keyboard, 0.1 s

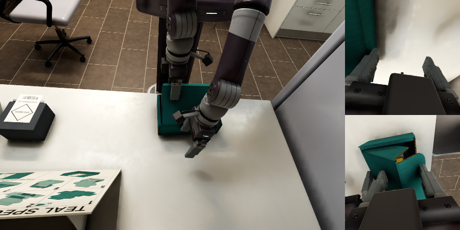R 50 457 421, 2 100 -4, -9 4 100, 66. L 105 533 259, -23 97 -12, 9 -10 -99, 90. Base. Camera 607, 8 83 56, 99 -10 0

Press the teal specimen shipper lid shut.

-
